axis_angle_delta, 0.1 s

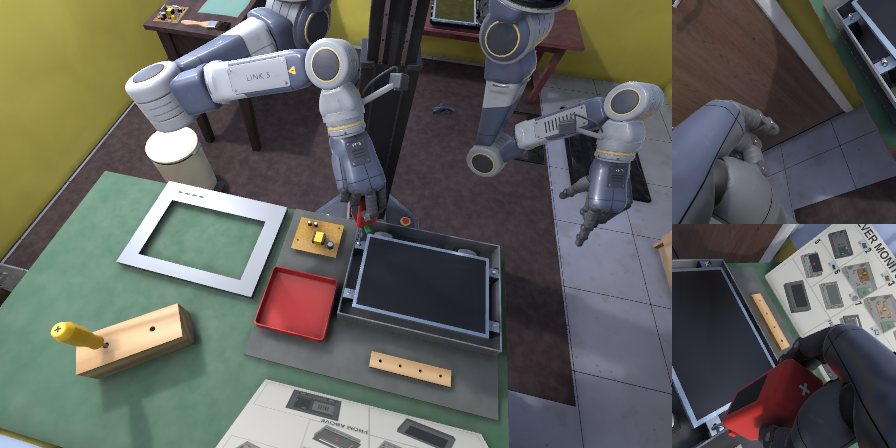R 402 -57 1071, -1 2 -100, 90 43 0, 35, tips 15 20 124, 24 70 125, 6 70 125, -10 43 56, -22 42 51. L 341 391 975, 0 0 -100, -100 0 0, 72, tips 15 12 123, 15 -106 123, 6 -44 74, -10 -40 66, -21 -39 60. Base. Camera 760 -86 1576, -52 -3 -86, -8 100 1

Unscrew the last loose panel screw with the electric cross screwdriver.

right position: 0.0 0.0 -0.7; rotation: -0.67 -0.72 0.19 0.1; gripper: 2.1; thumb: 0.4 4.0 -1.5; index: -0.2 -1.9 -0.6; middle: -0.1 -2.0 -0.8; ring: 0.0 0.0 0.0; little: 0.1 -0.1 0.1
left position: 0.1 0.0 0.0; rotation: 0.24 0.97 -0.05 0.1; gripper: 7.2; thumb: 0.0 0.0 0.0; index: 0.0 0.0 0.1; middle: 0.0 0.0 0.0; ring: 0.0 0.0 0.0; little: 0.0 0.0 0.0
base: 0.0 0.0 0.0
